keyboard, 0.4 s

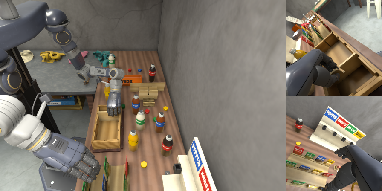R -174 485 240, 0 100 0, 99 0 -14, 96, tips 15 -12 123, 21 106 124, 4 106 125, -13 107 122, -28 104 102. L -160 759 695, -4 100 -3, 7 3 100, 0, tips 15 -37 124, 21 -54 125, 4 -52 125, -12 -50 122, -28 -50 109. Base. Camera 834, 2 66 75, 100 -4 0

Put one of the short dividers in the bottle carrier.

L> f2 z2 thumb 2 12 4 index 0 -8 2 middle 0 -6 3 ring 0 -3 1 little 0 -2 1
